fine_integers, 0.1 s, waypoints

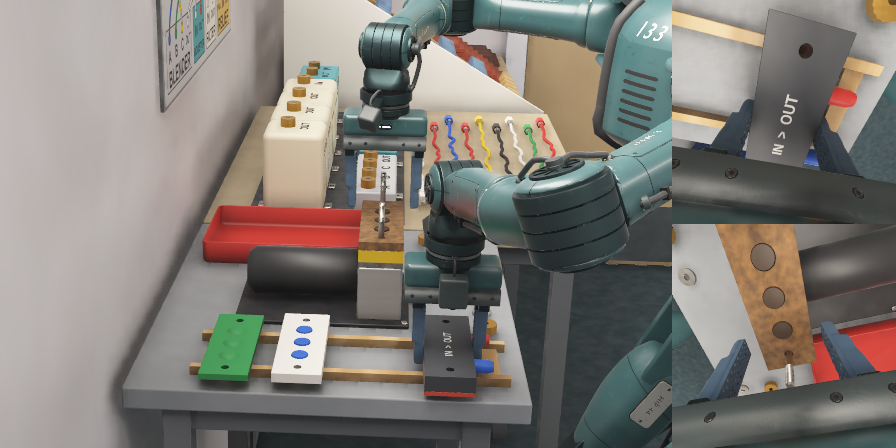R 427 -84 135, 0 0 -100, 100 -1 0, 74. L 345 165 26, 1 0 -100, -100 1 -1, 57. Base. Camera 432 1359 626, 4 -94 -35, -100 -5 1
42702,-8427,13485,-22299,-22075,-28,7396,34517,16468,2580,-22127,22257,-70,5749,0,0,0

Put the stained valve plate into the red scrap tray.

42684,-8412,12104,-22192,-22141,3,7396,34473,16513,2402,-22056,22324,-74,4782,48,-42,0
